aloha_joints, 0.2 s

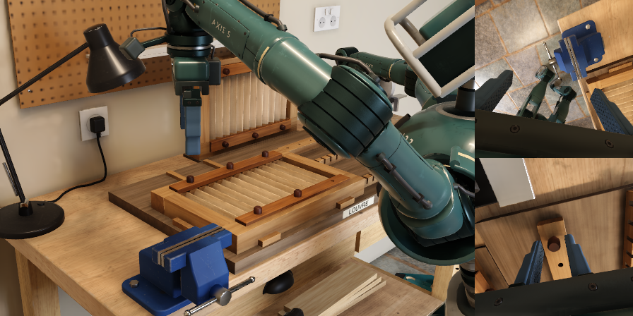R joints 117 76 -122 44 -82 91 -99, 373 -710 82, 0 0 -100, -91 42 0, 31. L joints 152 46 -125 81 127 -109 59, 420 317 347, 0 0 -100, 50 -87 0, 110. Torso joints 353. Base. Camera 62 1058 621, 33 -87 -36, -93 -36 2
[2.647, 0.796, -2.180, 1.421, 2.218, -1.909, 1.030, 1.00, 2.050, 1.326, -2.126, 0.759, -1.429, 1.591, -1.735, 0.28, 0.353, 0.000, 0.000, 0.000]

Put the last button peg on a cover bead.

[2.647, 0.797, -2.180, 1.420, 2.218, -1.910, 1.029, 1.00, 2.043, 1.327, -2.125, 0.766, -1.427, 1.583, -1.730, 0.28, 0.352, 0.000, 0.000, 0.000]
